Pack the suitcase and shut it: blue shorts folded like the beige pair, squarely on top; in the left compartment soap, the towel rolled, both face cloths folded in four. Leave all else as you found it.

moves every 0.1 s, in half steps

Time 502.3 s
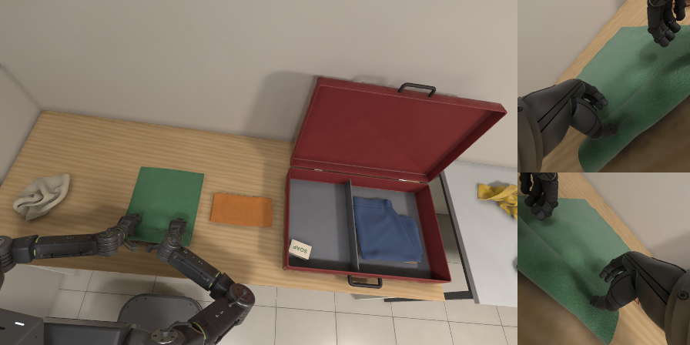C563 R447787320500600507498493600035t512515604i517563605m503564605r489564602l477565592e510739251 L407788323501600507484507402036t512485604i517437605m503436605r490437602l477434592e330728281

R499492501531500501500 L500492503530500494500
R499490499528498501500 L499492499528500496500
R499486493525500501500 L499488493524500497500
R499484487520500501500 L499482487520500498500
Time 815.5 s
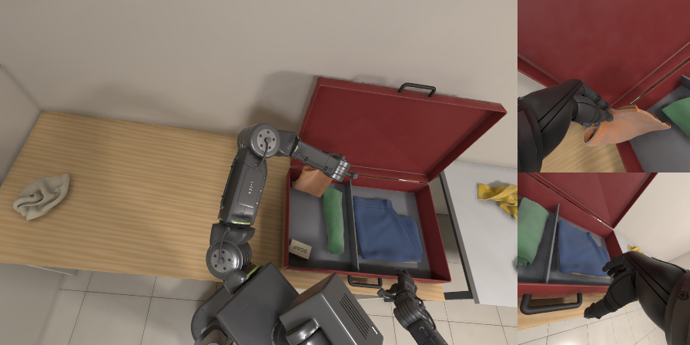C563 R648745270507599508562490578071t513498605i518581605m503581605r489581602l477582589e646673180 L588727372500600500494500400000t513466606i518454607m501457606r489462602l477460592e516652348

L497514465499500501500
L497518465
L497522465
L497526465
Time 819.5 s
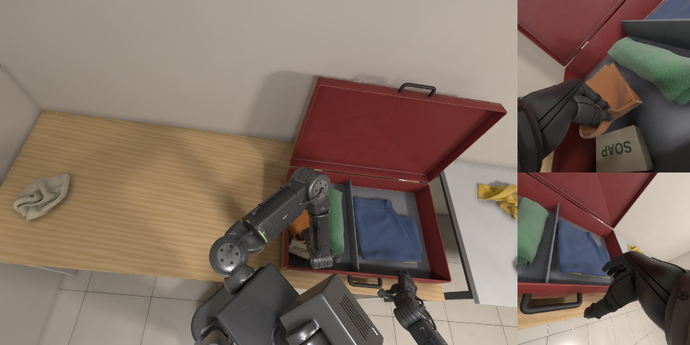C563 R648745270506599508562490578071t513498605i518581605m503581605r489581602l477582589e646673180 L585776314500600506494506400000t513466606i518454607m501457606r489462602l477460592e558678331

L494512467503500500500e530506467
L496512469503500500500e530506464
L496510469503500500500e527506467
L496510469503500500500e527506464
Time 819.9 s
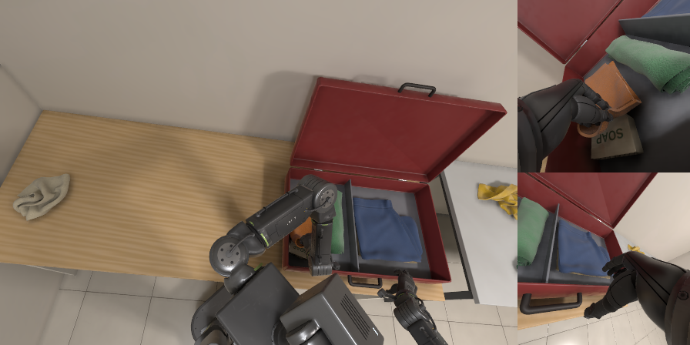C563 R648745270507599508562490578071t513498605i518581605m503581605r489581602l477582589e646673180 L585778309500600507494507400000t513466606i518454607m501457606r489462602l477460592e562679325

L497508470e524506467
L497506479501500499500
hold
hold
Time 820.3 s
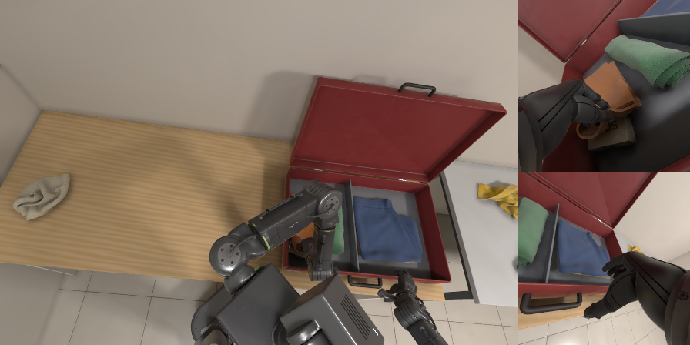C563 R648745270507599508562490578071t513498605i518581605m503581605r489581602l477582589e646673180 L585779306501600508494508401000t513466606i518454607m501457606r489462602l477460592e565680321

hold
L497500500
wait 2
L498480510
L499460523497500500500
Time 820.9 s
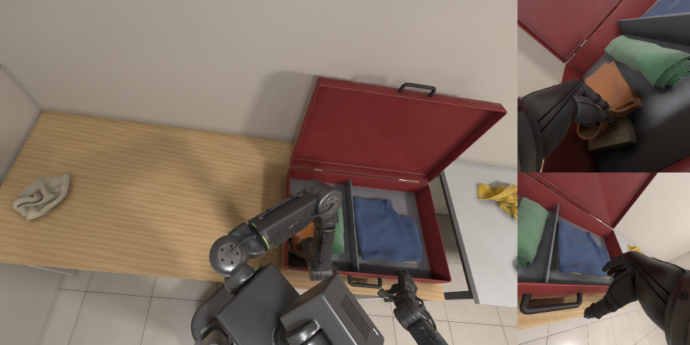C563 R648745270506599508562490578071t513498605i518581605m503581605r489581602l477582589e646673180 L585778306501600508494508401000t513466606i518454607m501457606r489462602l477460592e565680321

L499444534494500500500
L500440538
L500438538494500500500
L500438538494500500500
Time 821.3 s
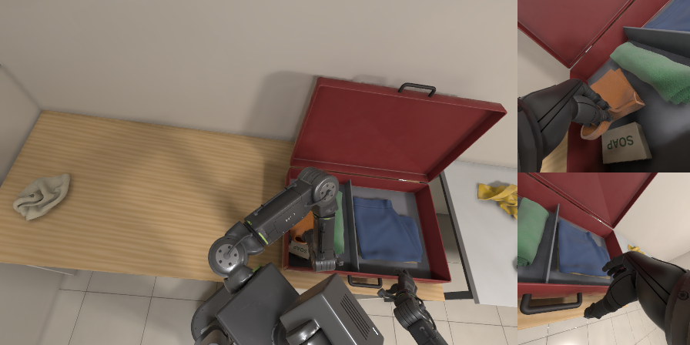C563 R648745270507599508562490578071t513498605i518581605m503581605r489581602l477582589e646673180 L585769312501600505493505400000t513466606i518454607m501457606r489462602l477460592e560671327

L498438537493500501500
L500436538493500501500
L500436538493500501500
L500436538494500500500
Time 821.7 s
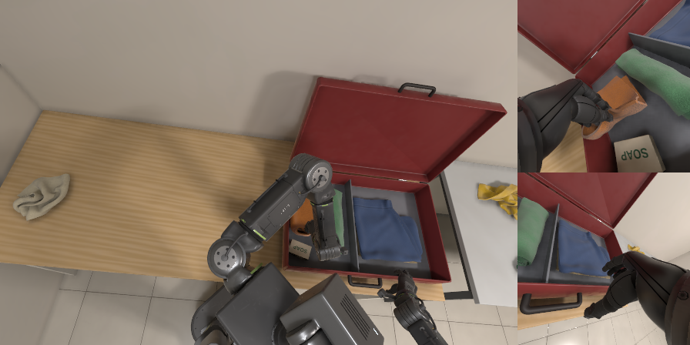C563 R648745270506599508562490578071t513498605i518581605m503581605r489581602l477582589e646673180 L586759318500600501493501400000t513466606i518454607m501457606r489462602l477460592e553661333

L500438538
L500438538e460442507
L500438538e462442503
L498438540e460444501
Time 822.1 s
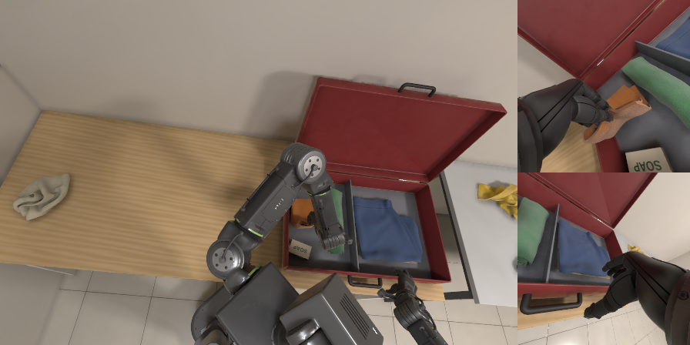C563 R648745270506599508562490578071t513498605i518581605m503581605r489581602l477582589e646673180 L586749324500600500493500400000t513466606i518454607m501457606r489462602l477460592e545652335

L500436538
L500438541
L500438541
L498438540
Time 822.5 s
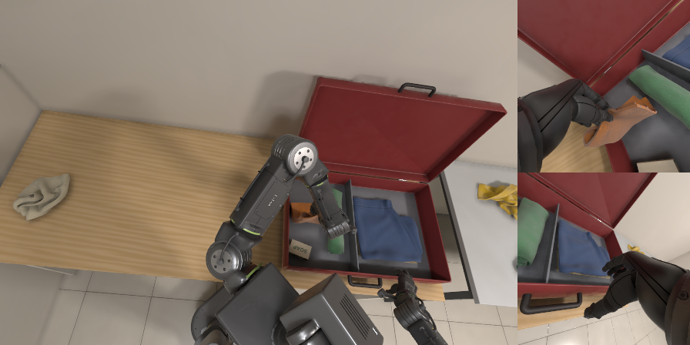C563 R648745270507599508562490578071t513498605i518581605m503581605r489581602l477582589e646673180 L586739331500600500493500400000t513466606i518454607m501457606r489462602l477460592e538645336

L498438537
L499440534
L499446525e466472499
L498450518e472474496
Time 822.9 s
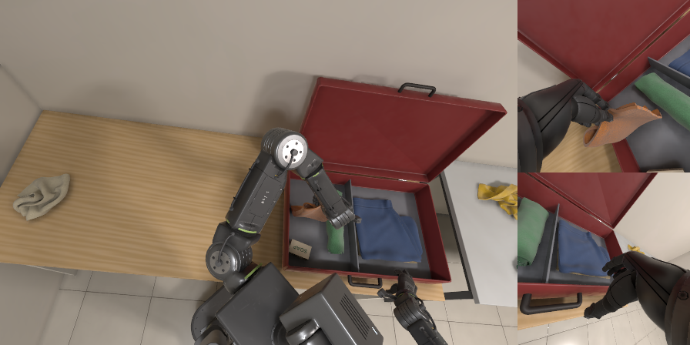C563 R648745270507599508562490578071t513498605i518581605m503581605r489581602l477582589e646673180 L587730336500600500493500400000t513466606i518454607m501457606r489462602l477460592e530640337

L498454513e476476495
L497456508e479480495
L496460504
L494466497
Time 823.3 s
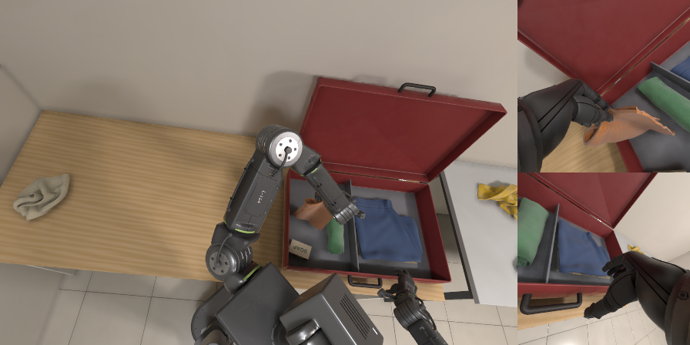C563 R648745270507599508562490578071t513498605i518581605m503581605r489581602l477582589e646673180 L587723338500600500493500400000t513466606i518454607m501457606r489462602l477460592e526636336

L495474486
L494482476
L494490464
L495494459e519482477
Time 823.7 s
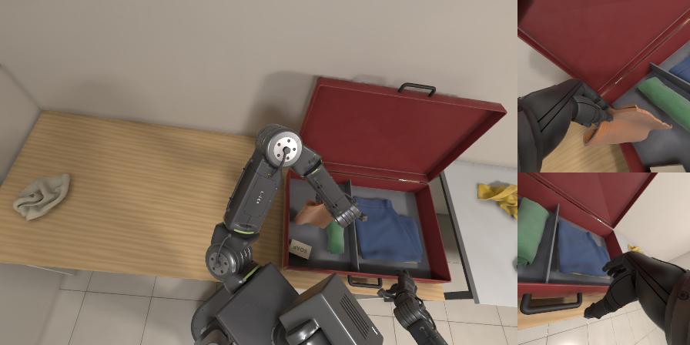C563 R648745270507599508562490578071t513498605i518581605m503581605r489581602l477582589e646673180 L586720334500600500493500400000t513466606i518454607m501457606r489462602l477460592e526634335

L495498456e522482474
L495500456e522484474
L495500459e522486477
L494502462e522484474
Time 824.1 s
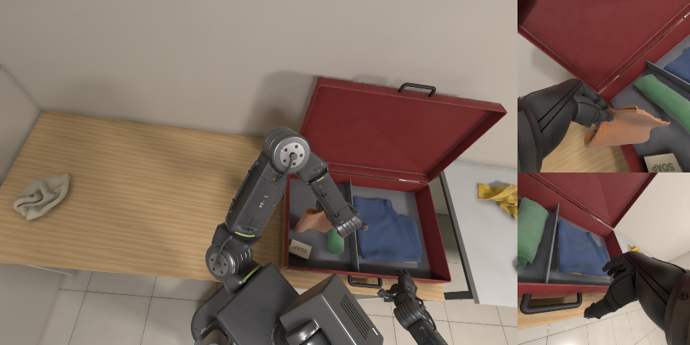C563 R648745270507599508562490578071t513498605i518581605m503581605r489581602l477582589e646673180 L586720327500600500493500400000t513466606i518454607m501457606r489462602l477460592e529631331

L494502464e521482473
L494504467e522484471
L496502469e518488475
L496502469
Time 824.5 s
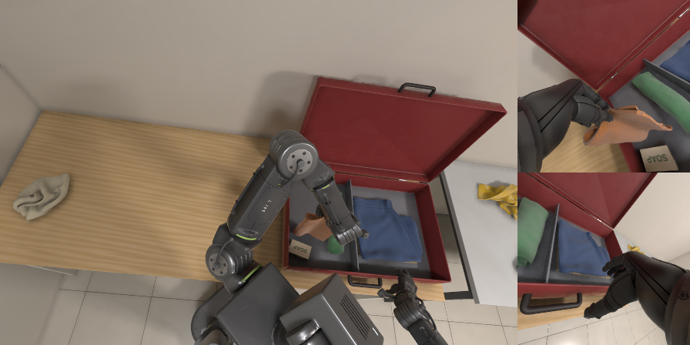C563 R648745270507599508562490578071t513498605i518581605m503581605r489581602l477582589e646673180 L585721321500600500493500400000t513466606i518454607m501457606r489462602l477460592e532628326

L494504470
L496504472
L495502480
hold
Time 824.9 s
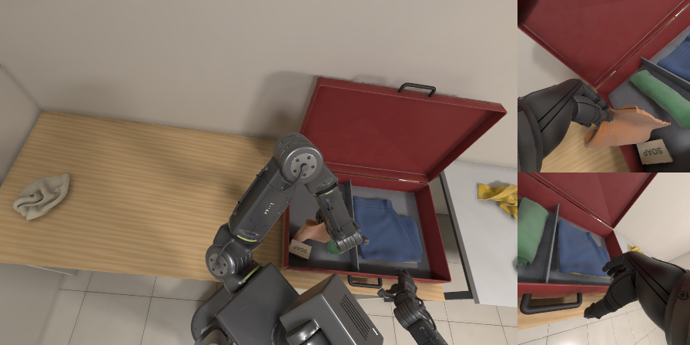C563 R648745270507599508562490578071t513498605i518581605m503581605r489581602l477582589e646673180 L585721317500600500493500400000t513466606i518454607m501457606r489462602l477460592e535628324

L496500496
hold
hold
hold
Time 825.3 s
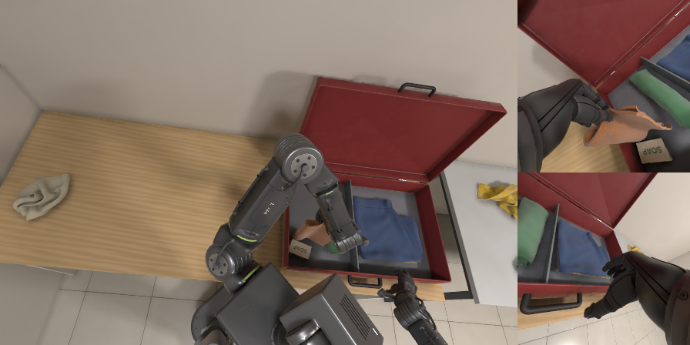C563 R648745270507599508562490578071t513498605i518581605m503581605r489581602l477582589e646673180 L585721317500600500493500400000t513466606i518454607m501457606r489462602l477460592e535628324

hold
hold
hold
hold
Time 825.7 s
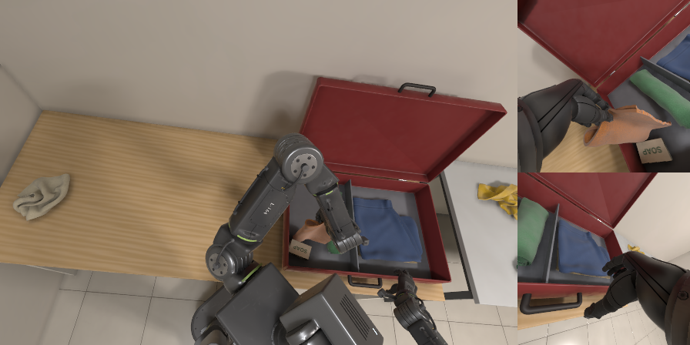C563 R648745270507599508562490578071t513498605i518581605m503581605r489581602l477582589e646673180 L585721317500600500493500400000t513466606i518454607m501457606r489462602l477460592e535628324

hold
hold
hold
hold
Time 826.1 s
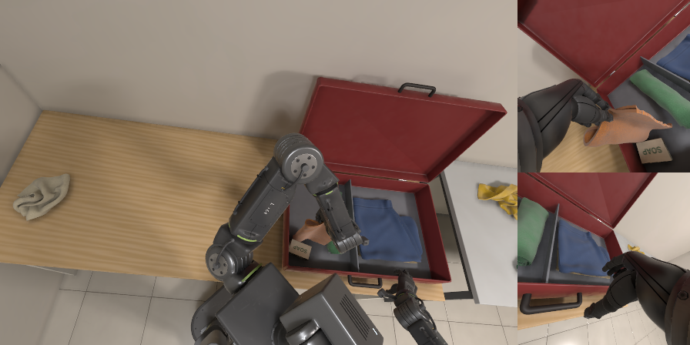C563 R648745270507599508562490578071t513498605i518581605m503581605r489581602l477582589e646673180 L585721317500600500493500400000t513466606i518454607m501457606r489462602l477460592e535628324

L497504506
L498508510
L498512515
L498514518
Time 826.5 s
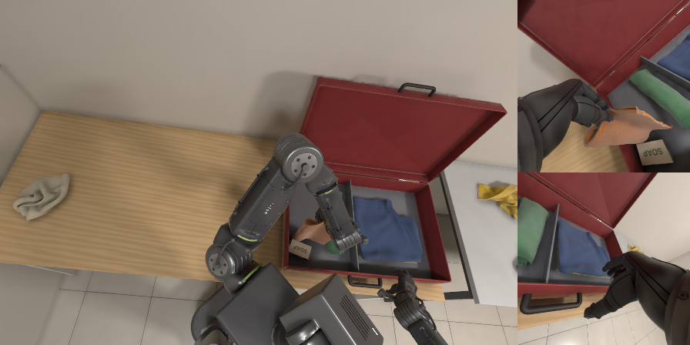C563 R648745270507599508562490578071t513498605i518581605m503581605r489581602l477582589e646673180 L585723319500600500494500400000t513466606i518454607m501457606r489462602l477460592e535629324

L498514518
L498514518
L498516518
L498516518
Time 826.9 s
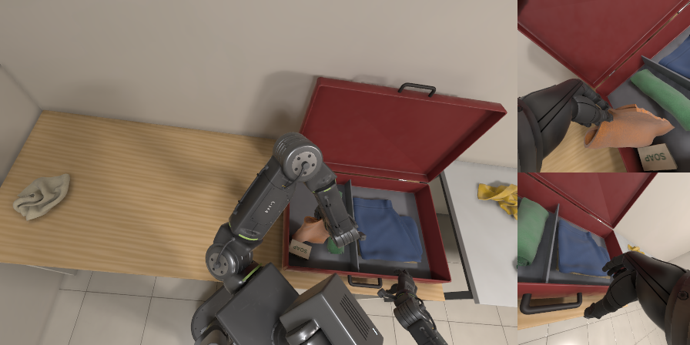C563 R648745270507599508562490578071t513498605i518581605m503581605r489581602l477582589e646673180 L585726322500600500493500400000t513466606i518454607m501457606r489462602l477460592e535630326

L498520521
L498522524
L497526527
L499526528
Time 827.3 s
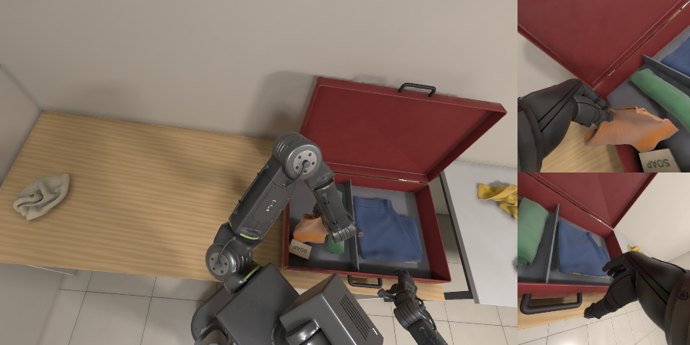C563 R648745270507599508562490578071t513498605i518581605m503581605r489581602l477582589e646673180 L585729325500600500493500400000t513466606i518454607m501457606r489462602l477460592e536633328

L499526528
L499528528e508518512
L499528528e509518510
L499528528e508520512
